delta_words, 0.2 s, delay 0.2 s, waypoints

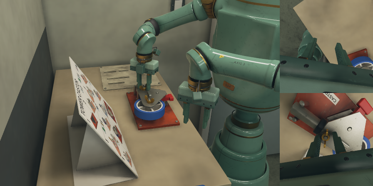R 17 530 1045, 0 100 0, 89 0 -46, 32. L 172 481 703, 1 100 0, -88 0 48, 49. Base. Camera 625, 0 47 88, 100 0 0

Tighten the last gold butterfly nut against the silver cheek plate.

R up 24 ccw 36 open 1 L away 1 tipaway 0 B500500500
